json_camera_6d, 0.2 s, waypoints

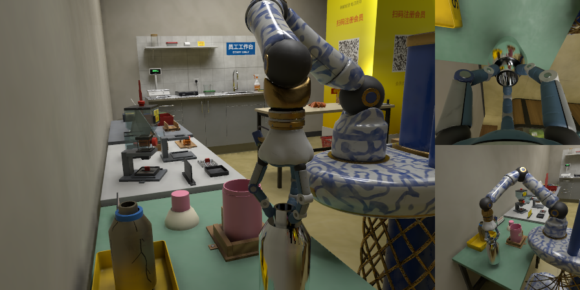R 119 115 559, 3 98 22, 99 -1 -10, 34, tips 0 -25 146, 21 12 146, -22 12 146. Base. Camera 475, -4 -97 -22
{"arm": {"position": [0.119, 0.115, 0.559], "rotation": [0.099, -0.221, 0.970, 0.995, -0.007, -0.103], "gripper": 0.034, "thumb": [0.000, -0.025, 0.146], "index": [0.021, 0.012, 0.146], "middle": [-0.022, 0.012, 0.146]}, "base": [0.000, 0.000, 0.000]}

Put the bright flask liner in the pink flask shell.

{"arm": {"position": [0.111, 0.068, 0.584], "rotation": [0.099, -0.224, 0.969, 0.995, -0.008, -0.103], "gripper": 0.018, "thumb": [0.000, -0.012, 0.141], "index": [0.006, 0.003, 0.139], "middle": [-0.007, 0.004, 0.139]}, "base": [0.000, 0.000, 0.000]}
